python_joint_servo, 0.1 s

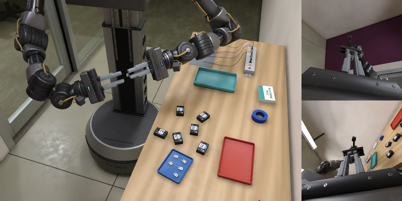R joints 51 -3 -55 48 -64 51 -106, 473 166 211, -36 90 25, 35 38 -85, 17. L joints -8 45 -6 129 -29 0 -74, 448 205 218, 63 -78 -9, -35 -38 86, 10. Torso joints 786. Camera 1172 437 803, -71 -16 -69, -22 98 -1
right.servo_j([0.881, -0.053, -0.956, 0.829, -1.119, 0.897, -1.858])
right.gripper.move(0.017)
left.servo_j([-0.144, 0.782, -0.098, 2.247, -0.506, 0.001, -1.285])
left.gripper.move(0.010)
torso.move(0.786)

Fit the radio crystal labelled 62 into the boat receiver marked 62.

right.servo_j([0.877, -0.056, -0.947, 0.837, -1.116, 0.882, -1.852])
left.servo_j([-0.144, 0.784, -0.098, 2.246, -0.506, 0.001, -1.291])
left.gripper.move(0.007)
